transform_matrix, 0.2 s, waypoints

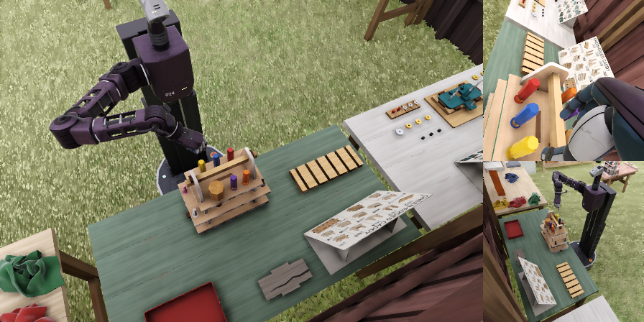R 424 -45 397, 0 1 -100, 52 85 1, 25, tips 13 14 105, 13 65 105, 5 37 62, -8 34 55, -18 33 50. Base. Camera 994 -180 1300, -43 24 -87, 47 88 1
matrix: -0.852 0.524 0.000 0.424 0.524 0.851 0.015 -0.045 0.008 0.013 -1.000 0.397; gripper: 0.025; thumb: 0.013 0.014 0.105; index: 0.013 0.065 0.105; middle: 0.005 0.037 0.062; ring: -0.008 0.034 0.055; little: -0.018 0.033 0.050
base: 0.000 0.000 0.000

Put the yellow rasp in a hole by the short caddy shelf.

matrix: -0.852 0.524 -0.002 0.374 0.524 0.852 0.014 -0.044 0.009 0.011 -1.000 0.415; thumb: 0.013 0.014 0.104
